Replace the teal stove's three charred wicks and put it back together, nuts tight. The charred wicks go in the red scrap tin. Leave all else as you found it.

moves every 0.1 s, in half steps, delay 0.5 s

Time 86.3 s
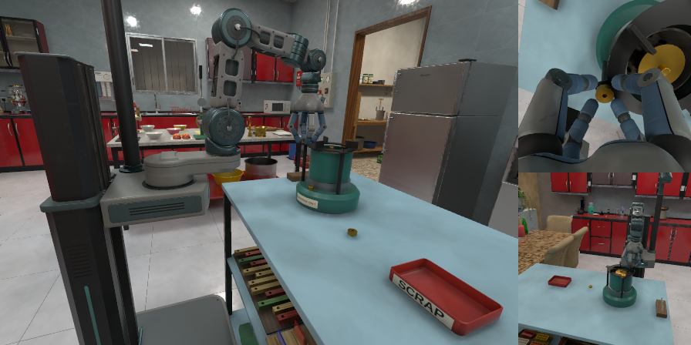C517 R540532477500600500488500401034t500474658i527500657m500526657r473500658e475453449

Rt500507497i491500496m500491496r509500496
Rt500514493i482500490m500482490r517500490
R501502498500492500500t500517491i475500487m500475486r524500486
R501500498500476500500
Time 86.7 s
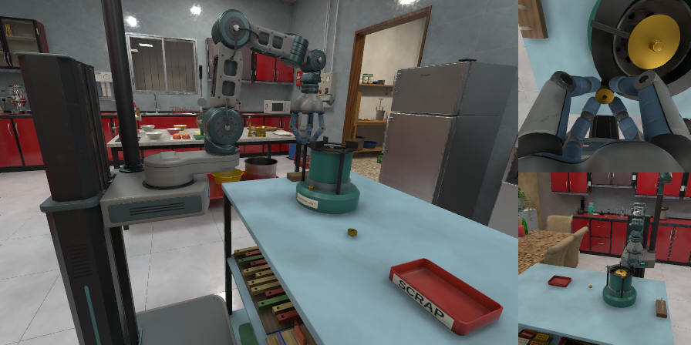C517 R540533477500600500460500408023t500479658i522500658m500521658r479500658e475453450

R501500498500454500500m500477487r522500487
R500500500500428500500
R500500500500406500500
R500500500500394500500
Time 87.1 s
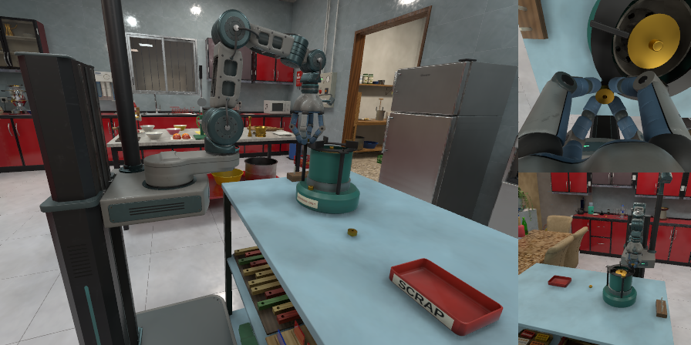C517 R540533477500600500461500408020t500480657i520500657m500520657r481500657e475453450

R500500500500388500500
R500500500500384500500e511500474
R500500500500384500500
R500500500500384500500
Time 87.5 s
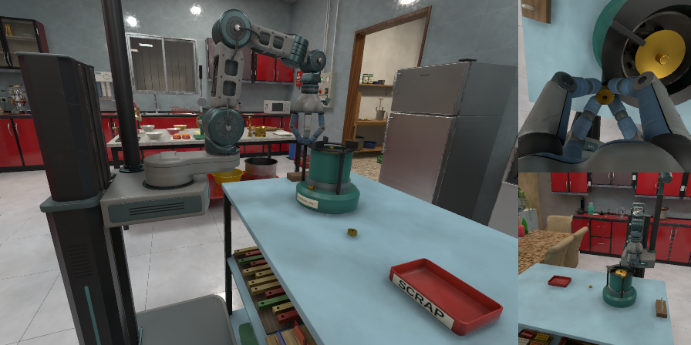C517 R540533477500600500500500400019t500481657i520500657m500519657r481500657e476453448

R500500500500386500500
R500500500499384502500
R500500500499384502500
R500500500500384500500
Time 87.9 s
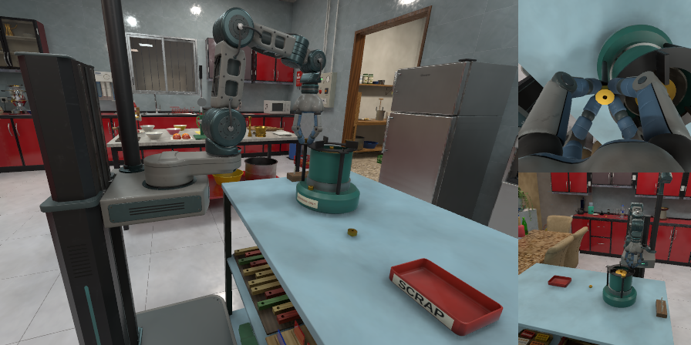C517 R540533477500600500572500430019t500481657i520500657m500519657r481500657e478453444

R498500499500386500500
R498500499500386500500
R498500499499384502500
R498500499499384502500
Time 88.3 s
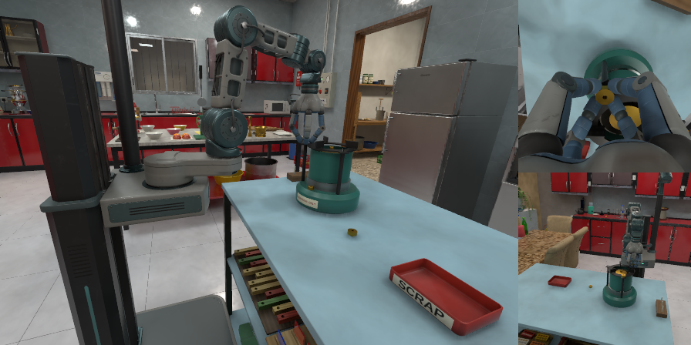C517 R541533477500600500600500506019t500481657i520500657m500519657r481500657e480454441

R498500499500384500500
R498500499500386500500
R498500499500386500500
R498500499500384500500
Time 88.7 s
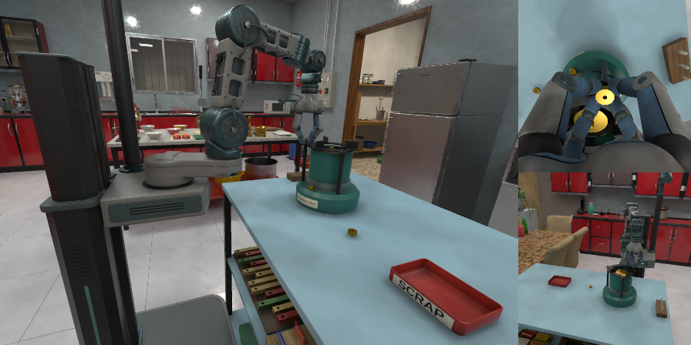C517 R541533477501600500564500577019t500481657i520500657m500519657r481500657e481454438

R498500499500384500500
R500500500500386500500
R500500500498390499500
R498500499500398500500
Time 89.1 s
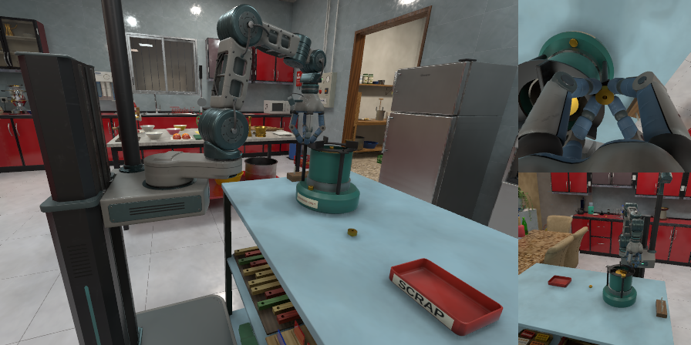C517 R541533477500600500486500599019t500481657i520500657m500519657r481500657e483454436

R498500499500418500500
R499500497500444500500
R499500497500468500500
R500498500t500514493m501476486
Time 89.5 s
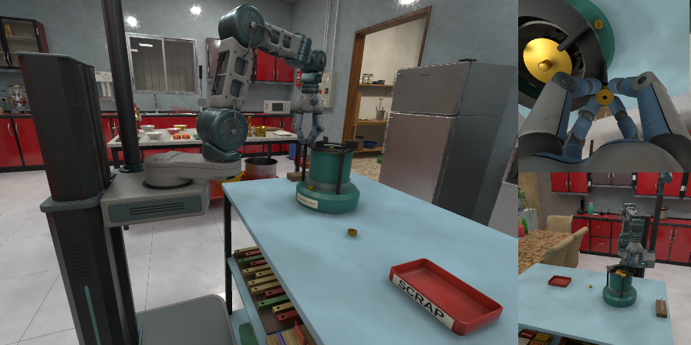C517 R541533477500600500418500557019t500481657i520500657m500519657r481500657e484455435

R500494500
R498492499
hold
R500498500500500500500
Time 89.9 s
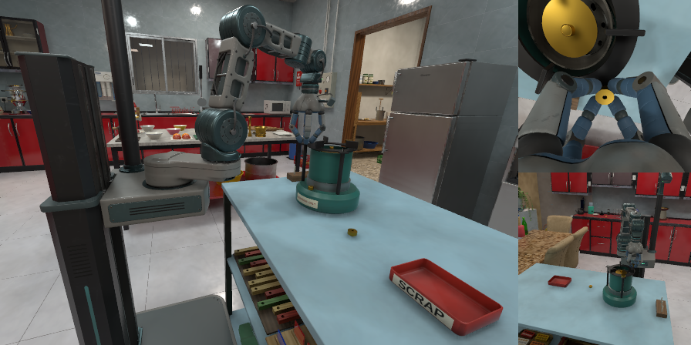C517 R540533477500600500400500509019t500481657i520500657m500519657r481500657e484455434

hold
hold
R501488498t500512495i481500490m501480489r518500490
R499476497500502500500t500510496i484500492m501483491r515500492
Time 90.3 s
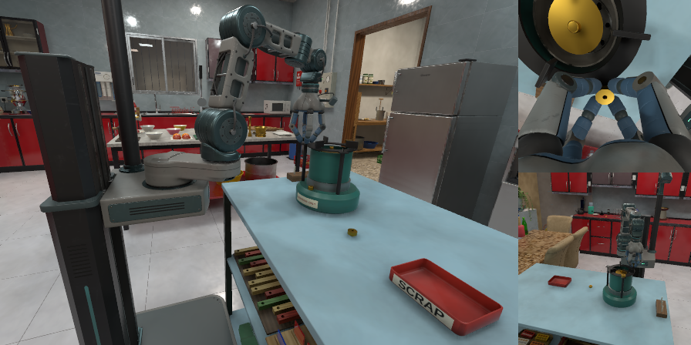C517 R540532477500600500400500506019t500481657i520500657m500519657r481500657e484455434

R501458487500510500500t500508496i486500493m501485492r513500493
R505448474500524500500t500508497i488500494m501487493r512500494
R513454447500548500500t500507497i489500495m501488494r511500495
R517474422500570500500t500506497m501489494r510500495
R522492402500588500500i490500495m501489495r509500496
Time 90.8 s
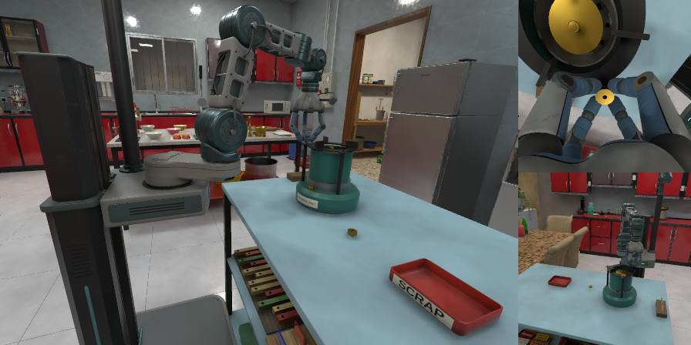C517 R541530477500600500400500506020t500480657i520500657m500519657r481500657e484455434

R523504394500600500500m501489495e491498461
R525514395500606500500t500506498m501490495e496500465
R525524400499606502500i491500496m501490495r508500496e502500472
R526536409499606502500t500505498m501490495
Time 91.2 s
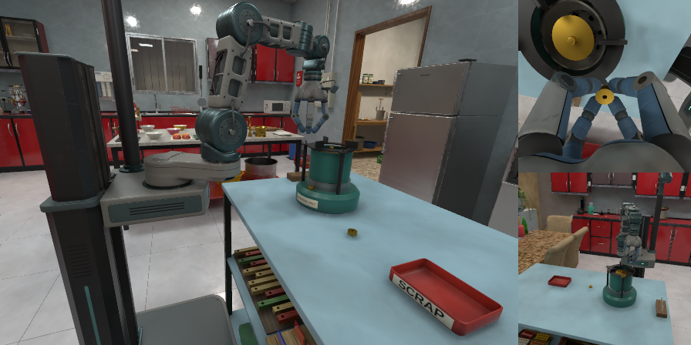C517 R542521470500600500405500530020t500480657i520500657m500520657r481500657e481454429

R526546413498606499500
R525556419498608499500m501490496
R526566426498608499500m501491496
R528576433500606500500m501491496
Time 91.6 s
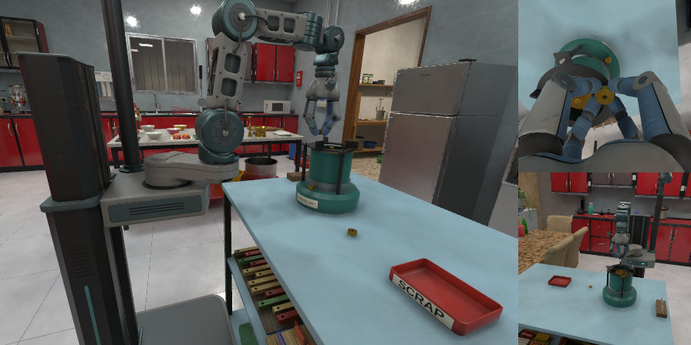C517 R547523448500600501448499585021t500480657i520500657m500520657r480500657e480454422

R527584440500606500500m501490496
R526592446498604499500
R528598453498602499500
R526600457498600499500
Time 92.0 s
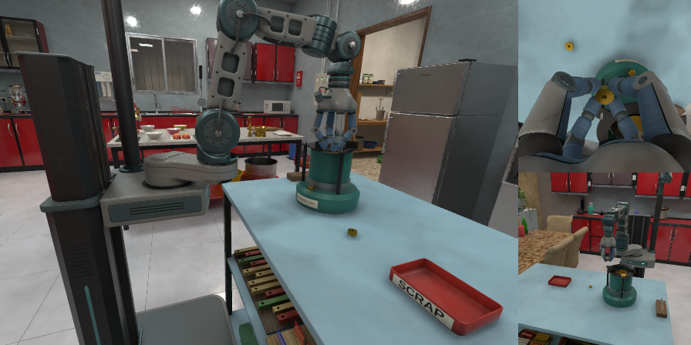C517 R553533431500600500522500598021t500480657i520500657m500520657r480500657e484454419

R526596457499598497500
R523586462499588497500i491499496m501490496r508499497
R518574469499572497500i491499496m501490495r508499497
R513552482500544500500i491499496m501490495r508499497
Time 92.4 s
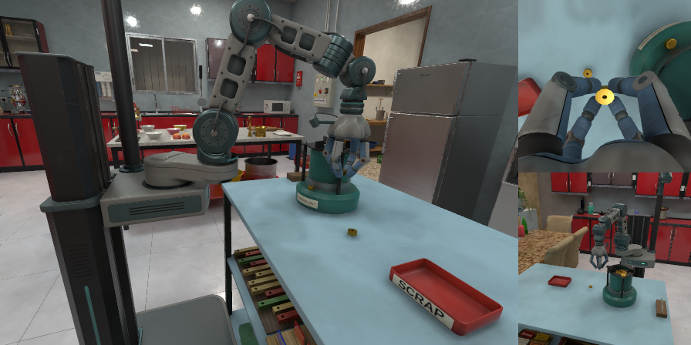C517 R559551418499600500583500556021t500480657i520500657m500520657r480500657e495458418

R505532494500518500500i491499496m501490495r508499496
R502514501i491499496m501491495r508499496
R499506502499500497500i491499496m501491496r508499496
Ri491499496m501491496r508499497
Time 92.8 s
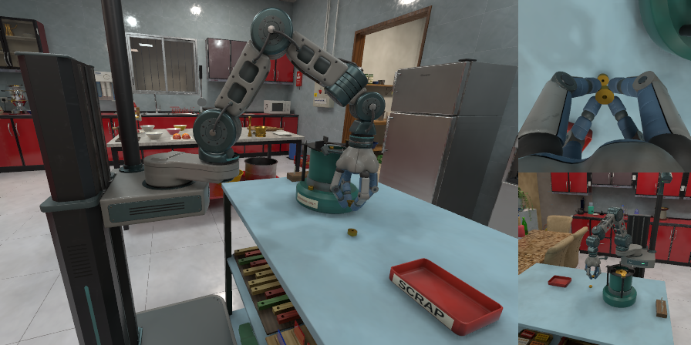C517 R564570410500600500600500493021t500480657i520500657m500520657r480500657e507464416

Ri491499496m501491496r508499497
Ri491499496m501490496r508499497
R500504500i491499496m501490496r508499496
R500512500i491499496m501490496r508499496
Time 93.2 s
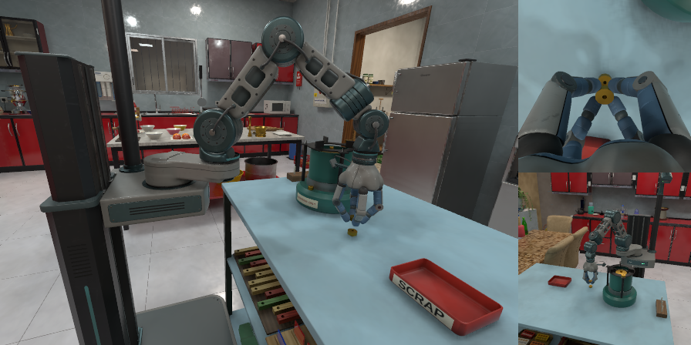C517 R565577408500600500598500479021t500480657i520500657m500520657r480500657e510466416

R500520500i491499496m501491496r508499496
R500528500i491499496m501491496r508499497
R500528500i491499496m501490496r508499497
R500522500i491499496m501490496r508499497
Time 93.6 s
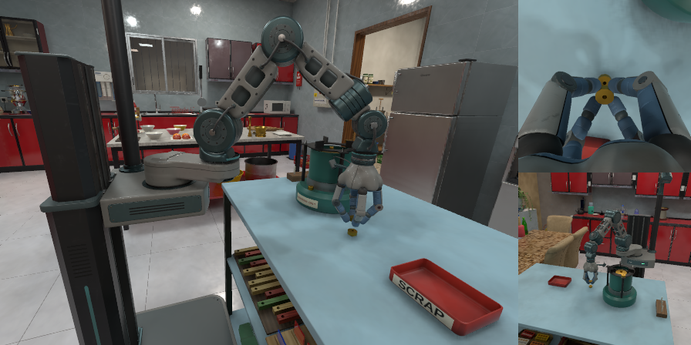C517 R565577408500600500598500479021t500480657i520500657m500520657r480500657e510466416

R500512500t500503499i495500498m501495498r504500498
Rt500501500i501500500m500500499r500500499
Rt500498500i502500500m500502500r498500500
Rt500496500i504500500m500504500r496500500
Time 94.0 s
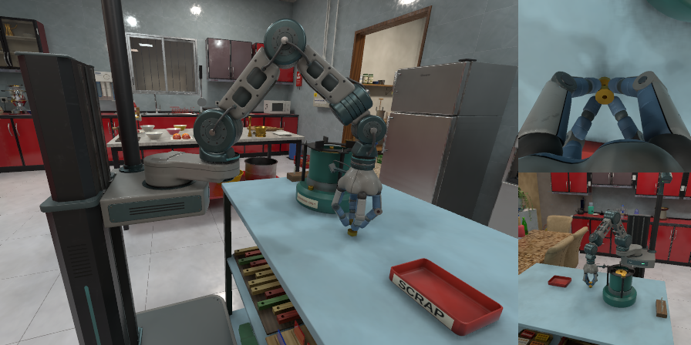C517 R565582408500600500598500479021t500480657i520500657m500520657r480500657e512468415

Rt500492500i507500500m500507500r493500500
Ri506500500
Rt500496500
hold
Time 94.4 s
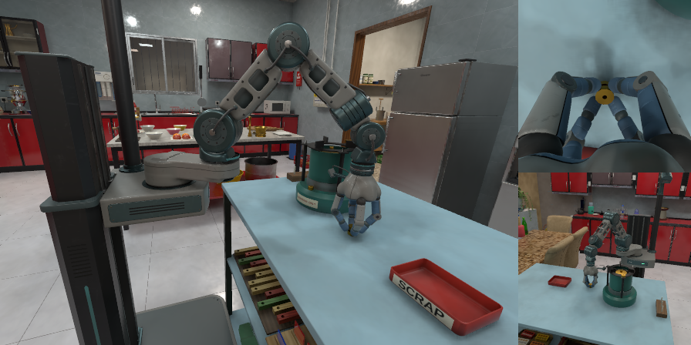C517 R565584408500600500598500479023t500479658i522500657m500521657r479500657e513469415

hold
hold
R500490500
R500476500
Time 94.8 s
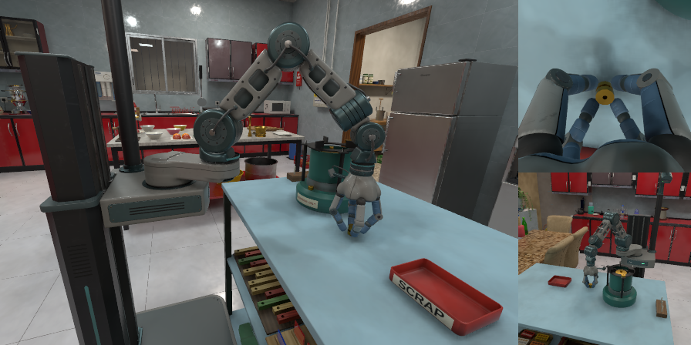C517 R565584408500600500598500479037t500472658i528500657m500527657r473500657e513469415

R502452501500502500500
R505432504500506500500
R510412511500516500500
R517402521499524502500
R527400532499538502500
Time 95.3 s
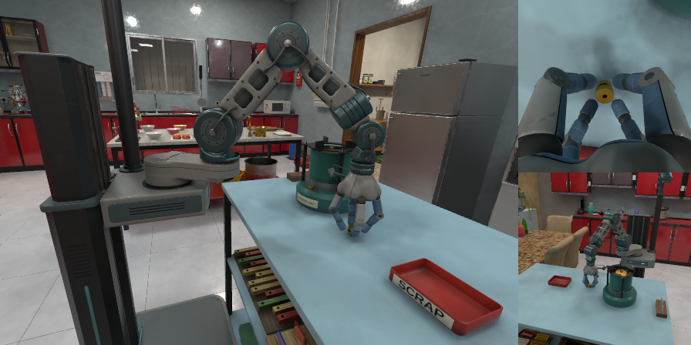C517 R565582408500600500598500479038t500471658i529500657m500529657r472500657e512468415

R534404542502550501500
R541410549502560501500
R548416554500566500500
R549422562500572500500
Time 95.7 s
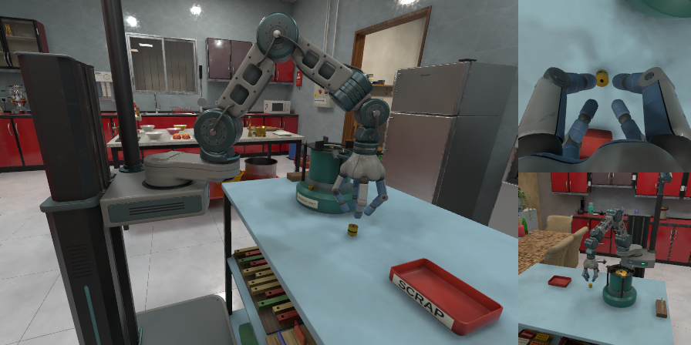C517 R567565410500600500595499469038t500471658i529500657m500529657r472500657e505463418

R546424569500576500500
R542428573500580500500
R537436583500582500500
R529446592500584500500
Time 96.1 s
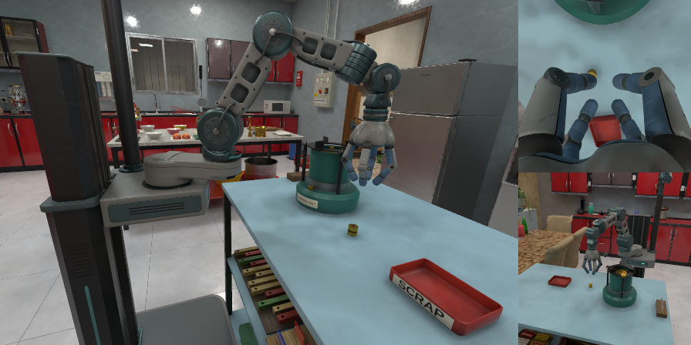C517 R575546420500600500575500434038t500471658i529500657m500529657r472500657e505462425

R521454599500586500500e528528554
R510464605500584500500e522524554
R503476606500580500500e516522558
R494486607500578500500e507516562
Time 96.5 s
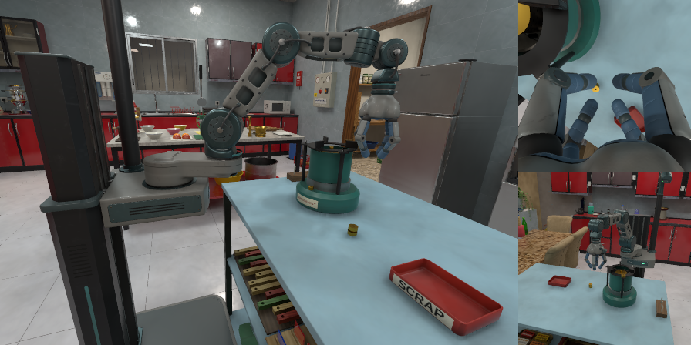C517 R583530435500600500529500404038t500471658i529500657m500529657r472500657e511466434

R487494608500576500500
R484500598500566500500
R485504583500556500500
R489504559500540500500
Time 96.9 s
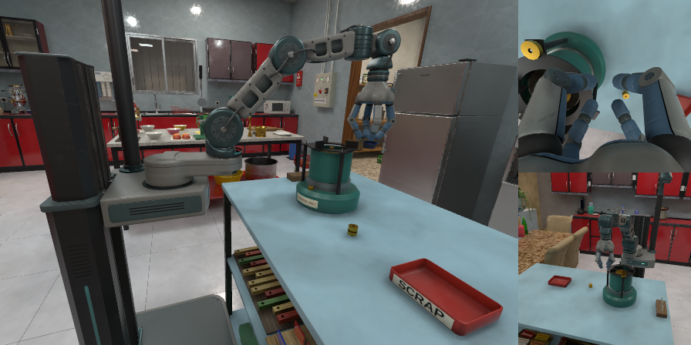C517 R586522456500600500470500405038t500471658i529500657m500529657r472500657e515471446

R493502536500524500500
R495500515500512500500
R498500504
hold
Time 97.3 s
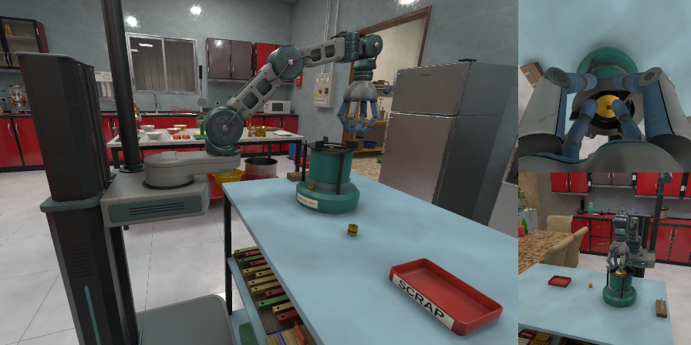C517 R582522476500600500429500429038t500471658i529500657m500529657r472500657e515473458

hold
R500510500
R499522502
R499536502e485492509
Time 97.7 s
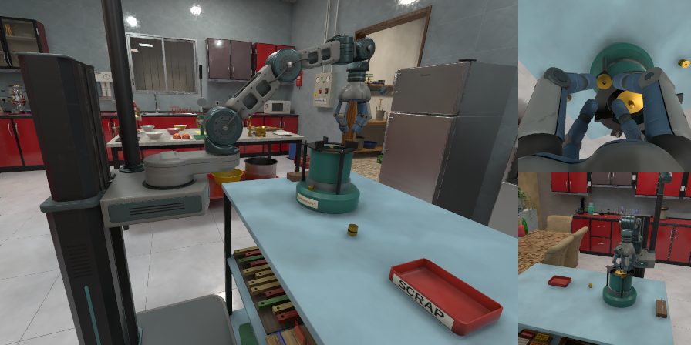C517 R581522481500600499421499438038t500471658i529500657m500529657r472500657e514474461

R502544501e485506537
R499538502
R498524504
R500510496
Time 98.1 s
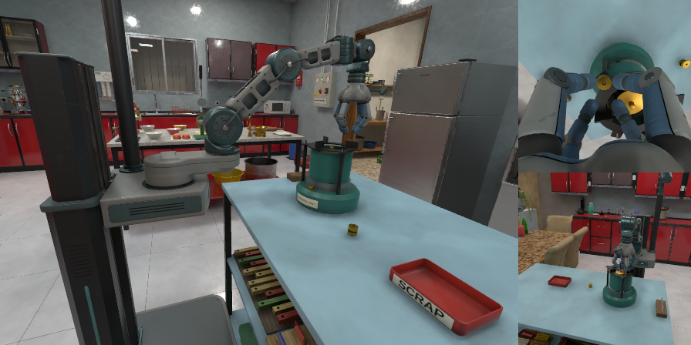C517 R581524481500600499421499438038t500471658i529500657m500529657r472500657e514473461

R502504496e503516528
Re503516523
Rt500505500i496500500m500495500r504500500
hold
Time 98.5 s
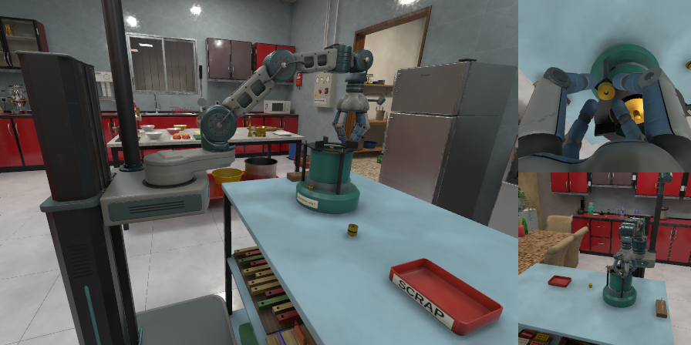C517 R581532482500600500421500438038t500471658i529500657m500529657r472500657e511474466

R498500495500500500500t500505500i496500500m500495500r504500500
Rt500505500i495500500m500495500r505500500
Rt500505500m500495500
Rt500505500i495500500m500495500r505500500
